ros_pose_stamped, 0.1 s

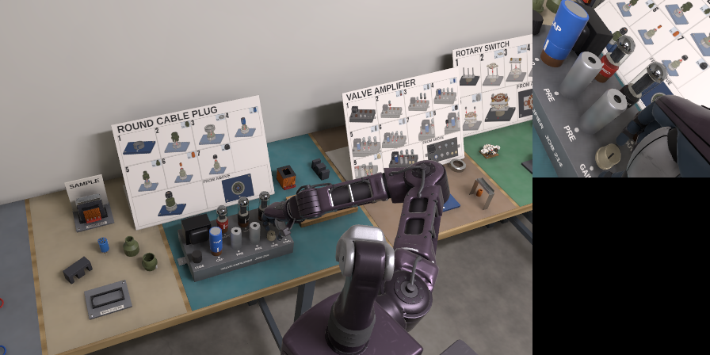R 501 -221 80, 1 1 -100, 99 14 1, 19, tips 13 18 105, 13 61 105, 5 36 62, -8 35 54, -18 33 49. Base. Camera -204 381 1162, 56 -45 -69, -60 -80 4
pose: {position: {x: 0.5009, y: -0.2210, z: 0.0798}, orientation: {x: 0.654, y: 0.756, z: 0.006, w: 0.000}}
gripper: {position: 0.0185}
thumb: {thumb_x: 0.0128, thumb_y: 0.0177, thumb_z: 0.1047}
index: {index_x: 0.0128, index_y: 0.0614, index_z: 0.1051}
middle: {middle_x: 0.0050, middle_y: 0.0363, middle_z: 0.0617}
ring: {ring_x: -0.0081, ring_y: 0.0348, ring_z: 0.0540}
little: {little_x: -0.0179, little_y: 0.0326, little_z: 0.0489}
base: {forward: 0.0000, left: 0.0000, turn_left: 0.000}

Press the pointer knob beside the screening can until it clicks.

pose: {position: {x: 0.4886, y: -0.2238, z: 0.0824}, orientation: {x: 0.654, y: 0.756, z: 0.006, w: 0.000}}
gripper: {position: 0.0183}
thumb: {thumb_x: 0.0128, thumb_y: 0.0176, thumb_z: 0.1046}
index: {index_x: 0.0127, index_y: 0.0611, index_z: 0.1050}
middle: {middle_x: 0.0049, middle_y: 0.0365, middle_z: 0.0621}
ring: {ring_x: -0.0082, ring_y: 0.0338, ring_z: 0.0550}
little: {little_x: -0.0181, little_y: 0.0328, little_z: 0.0496}
base: {forward: 0.0000, left: -0.0001, turn_left: 0.000}
